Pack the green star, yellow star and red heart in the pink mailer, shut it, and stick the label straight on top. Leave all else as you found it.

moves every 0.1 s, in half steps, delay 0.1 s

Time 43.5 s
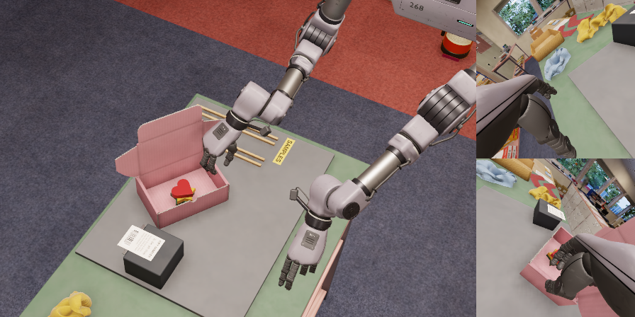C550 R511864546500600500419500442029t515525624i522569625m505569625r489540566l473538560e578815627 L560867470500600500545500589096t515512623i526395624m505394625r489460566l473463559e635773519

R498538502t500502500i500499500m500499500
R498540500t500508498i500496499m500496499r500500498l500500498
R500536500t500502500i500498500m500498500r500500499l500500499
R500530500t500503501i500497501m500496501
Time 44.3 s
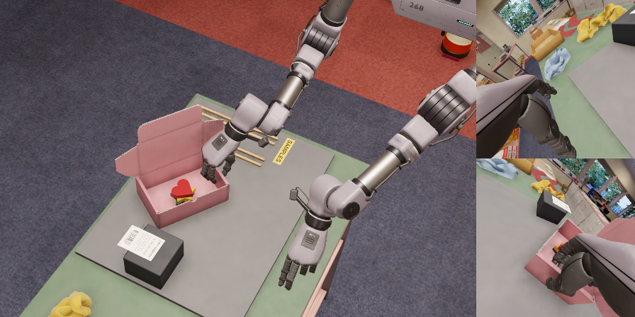C550 R511875546500600500419500442018t515530624i522564625m505563625r489540566l473537559e579815624 L560867470500600500545500589096t515512623i526395624m505394625r489460566l473463559e635773519

Rt500504500i499495500m500495500
Rt500505500i499494500m500494500
Rt500505500i499494500m500495500
Rt500500499i500499500
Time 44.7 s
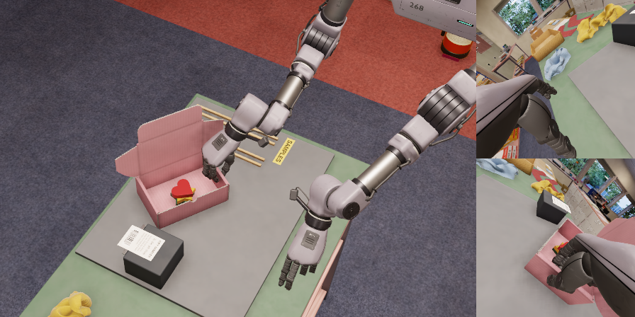C550 R511875546500600500419500442007t515535625i521558626m505556626r489540566l473537560e579815625 L560867470500600500545500589096t515512623i526395624m505394625r489460566l473463559e635773519

Rt501510496i500494497m500496497r500500499l500500499
Rt502520492i499490495m500492495r500500497l500500497
Rt503527489i499487494m500489493
Rt503525490m500489494r500500497l500500497
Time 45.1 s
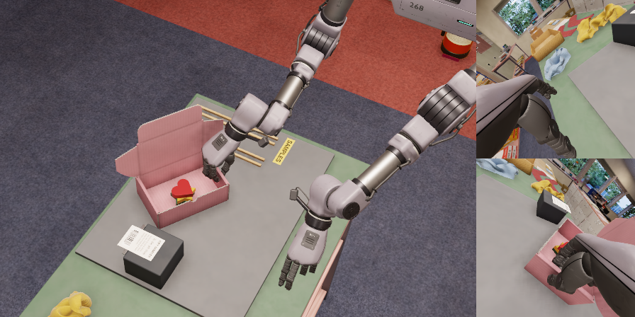C550 R511875546500600500419500442004t515536624i521556625m505555625r489540564l473537558e579815625 L560867470500600500545500589096t515512623i526395624m505394625r489460566l473463559e635773519

Rr500500497l500500498
R503498495500506500500l500500498
R508498488500514500500r500500497l500500498
R511498482500522500500
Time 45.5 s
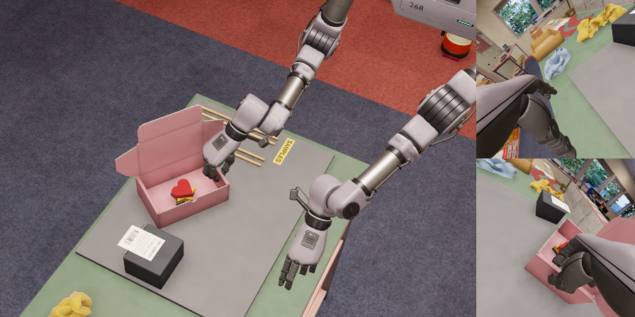C550 R511875545500600500417500444004t515537624i521556625m505555625r489540561l473537555e580815624 L560867470500600500545500589096t515512623i526395624m505394625r489460566l473463559e635773519

R514498479500528500500r500501497l500501498
R514498477500532500500
R516498475500534500500
R515498473500534500500r500501498l500501499
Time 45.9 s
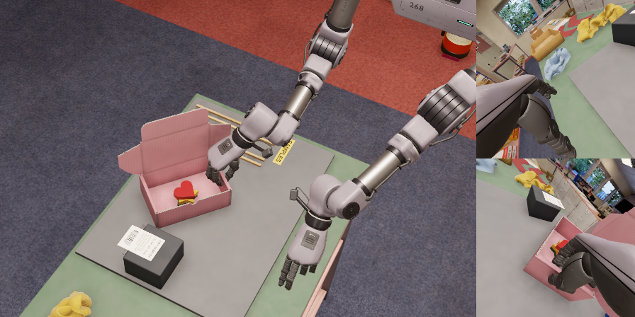C550 R514875541500600500408500462004t514537624i521556625m505556625r488541558l473538553e584817617 L560867470500600500545500589096t515512623i526395624m505394625r489460566l473463559e635773519

R515498471500534500500
R515500469500534500500
R514500467502534500500t505524490m500488494r500501499l500501499
R514500465502534500500
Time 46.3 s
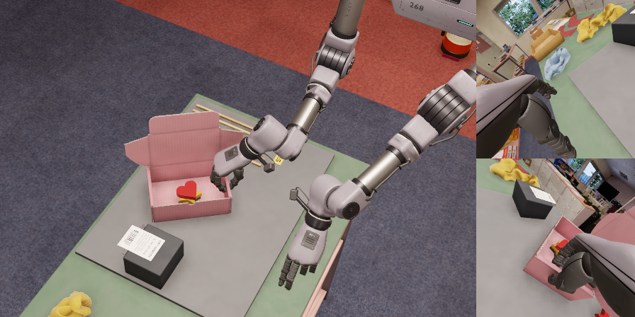C550 R517875535500600499401500485004t514537624i521556625m505556625r488542556l472539552e589817606 L560867470500600500545500589096t515512623i526395624m505394625r489460566l473463559e635773519

R512498465500534502500
R510498466500532502500
R508500468500530500500
R505500473500526500500
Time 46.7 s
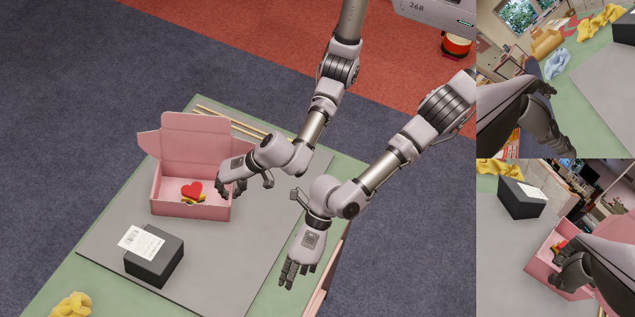C550 R519875528500600500400500508004t514537624i521556625m505556625r488543555l472540551e590815594 L560867470500600500545500589096t515512623i526395624m505394625r489460566l473463559e635773519

R504500479500522500500
hold
R501498496500504500500
hold
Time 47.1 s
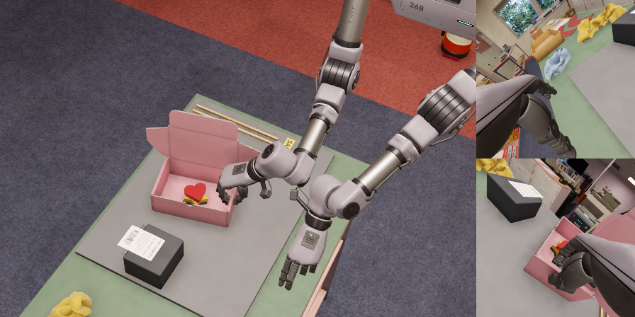C550 R520875524500600500402500521004t514537624i521556625m505556625r488543555l472540551e589812586 L560867470500600500545500589096t515512623i526395624m505394625r489460566l473463559e635773519

hold
R500502500t504519493i499491497m500491496
R500504500t501506498i500497499m500497499
Rt500499500i500501500m500501500
hold
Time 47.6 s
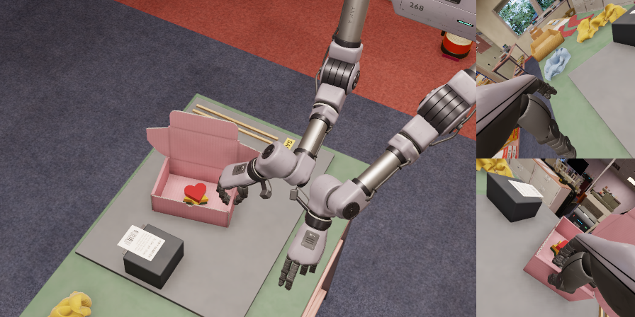C550 R520875524500600500402500521005t514536624i521556625m505556625r488543555l472540551e589812586 L560867470500600500545500589096t515512623i526395624m505394625r489460566l473463559e635773519

R498500500i500501500
Rt500500499i500501500m500501500
Rt500498500i500503500m500503500
Rt500494500i501506500m500507500r500499503l500499502
Rt501489500i501509500m500510500r500499505l500499504
Rt501493500r500499506l500499504
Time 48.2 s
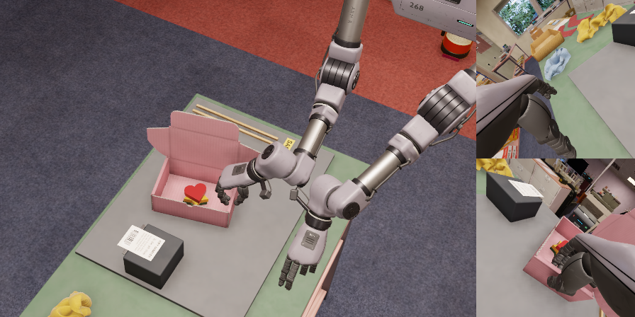C550 R520875524500600500402500521013t514532624i522560625m505560625r488543556l472540552e589812586 L560867470500600500545500589096t515512623i526395624m505394625r489460566l473463559e635773519

Ri500505500r500499505l500499505
Rr500499505l500499504
Rr500499504l500499503
R500498500r500499503
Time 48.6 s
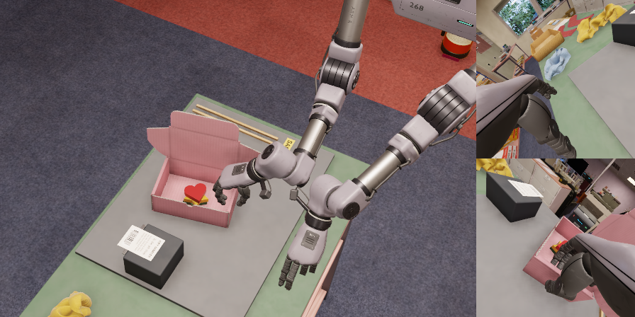C550 R520875524500600500402500521028t515525624i522568625m505568625r489541563l473538557e589812586 L560867470500600500545500589096t515512623i526395624m505394625r489460566l473463559e635773519

R500490500l500500501
R500478500
R502466500
R502458500
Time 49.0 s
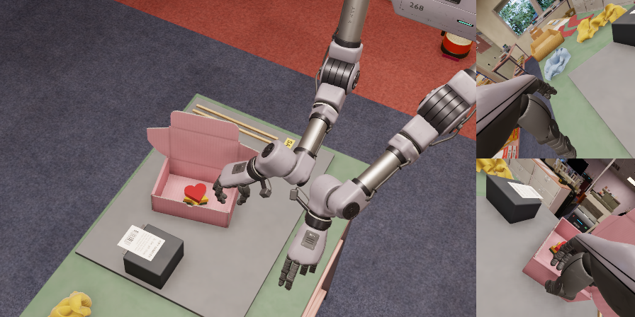C550 R520873524500600500402500521028t515525624i522568625m505568625r489540566l473538559e589812587 L560867470500600500545500589096t515512623i526395624m505394625r489460566l473463559e635773519

R500460500
R498470500
R500482500
hold
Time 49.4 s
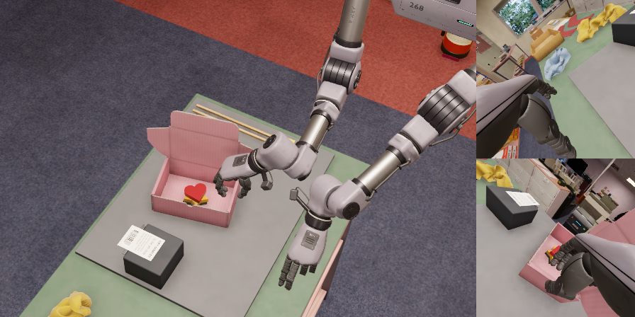C550 R520866524500600500402500521028t515525624i522568625m505568625r489540566l473538559e590813587 L560867470500600500545500589096t515512623i526395624m505394625r489460566l473463559e635773519

hold
hold
L500498500
R500490500e500490500 L500490500e500490500
R500474500e500474500 L500474500e500478502
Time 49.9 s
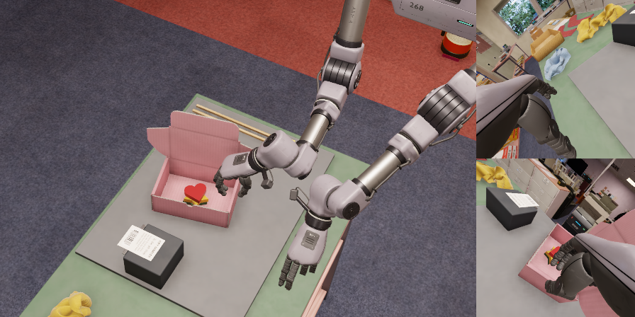C550 R520865524500600500402500521028t515525624i522568625m505568625r489540566l473538559e590813587 L560867470500600500545500589096t515512623i526395624m505394625r489460566l473463559e635773519

R500456500e500458500 L500456500e498454498
R500448498e500452500 L500446500e494430489
R500446498e500454500 L500444500e491422485
R500450500e500456500 L500448500e494436491
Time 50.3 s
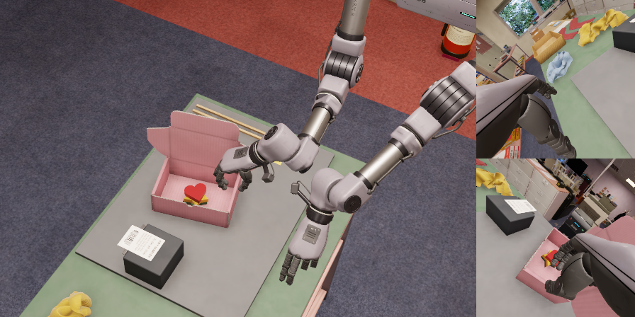C550 R520857524500600500402500521028t515525624i522568625m505568625r489540566l473538559e590806587 L560859470500600500545500589096t515512623i526395624m505394625r489460566l473463559e635764518

R500458500e500456500 L500456500e500460502
R500474502e498460500 L500474502e511500518
hold
hold
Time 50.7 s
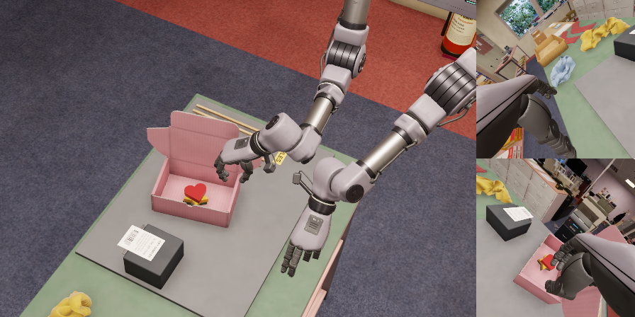C550 R520848524500600500402500521028t515525624i522568625m505568625r489540566l473538559e590797587 L560850470500600500545500589096t515512623i526395624m505394625r489460566l473463559e635755518

hold
hold
hold
L500500500
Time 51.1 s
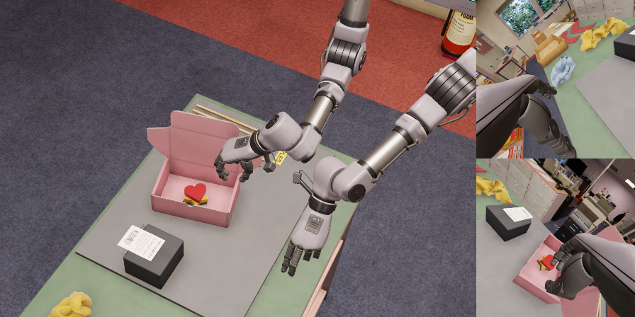C550 R520848524500600500402500521028t515525624i522568625m505568625r489540566l473538559e590796587 L560850470500600500545500589096t515512623i526395624m505394625r489460566l473463559e635757519

L501502496498498502500
L506506487497496507500
L510512476496492513500
L516516465495488517500
R500500500 L523518457492486522500
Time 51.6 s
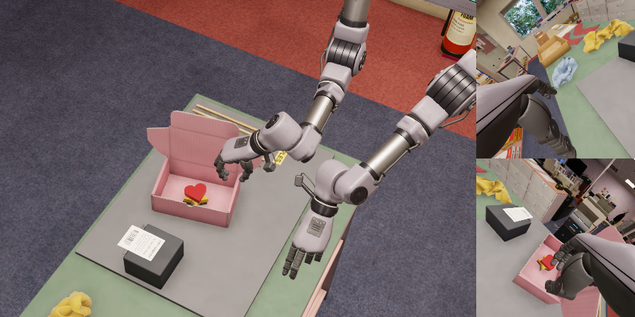C550 R520848524500600500402500521028t515525624i522568625m505568625r489540566l473538559e590796587 L561851467495600498543503590096t515512623i526395624m505394625r489460566l473463559e637759519

L531520448489482528500
L544522441486480533500
L560522440484480535500
L575520442481482540500
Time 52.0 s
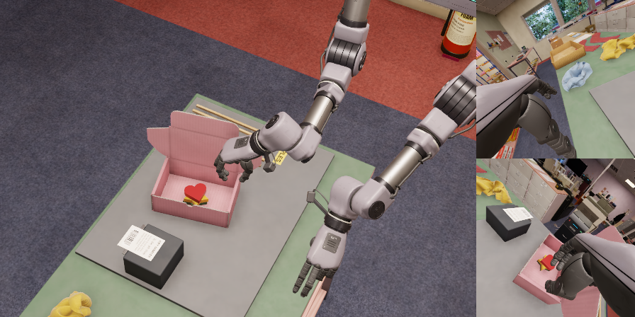C550 R520848524500600500402500521028t515525624i522568625m505568625r489540566l473538559e590796587 L566855457478597490530516594096t515512623i526395624m505394625r489460566l473463559e644768520

L590512445477484541500
L600504455475488543500
L613494471473492543500
L621484492473500542500
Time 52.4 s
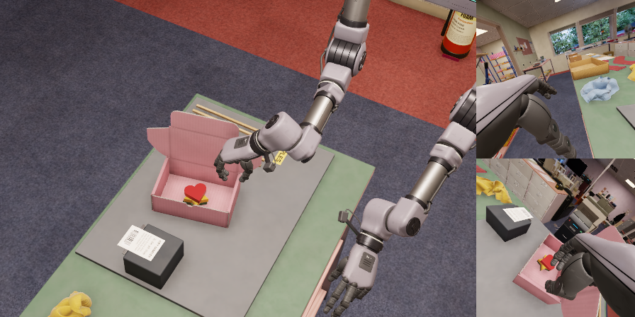C550 R520848524500600500402500521028t515525624i522568625m505568625r489540566l473538559e590796587 L582857444453584473512536593096t515512623i526395624m505394625r489460566l473463559e660784527

L625474516473506542500
L633466539475514539500
L632462565480520534500
L634466589489526528500
